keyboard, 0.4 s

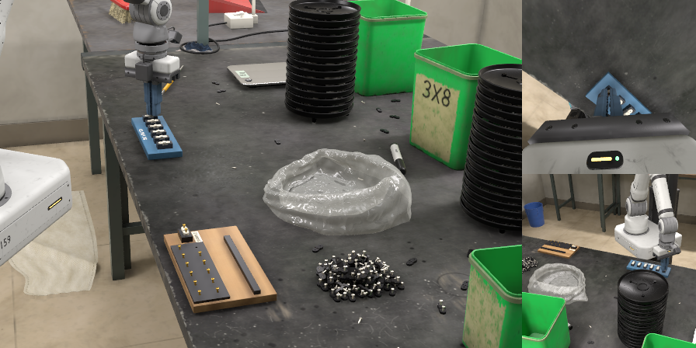R -218 584 1601, 0 100 0, 92 0 -39, 4. Camera 1385, 1 42 91, 100 -3 0

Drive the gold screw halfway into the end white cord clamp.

> r1 e1 z15
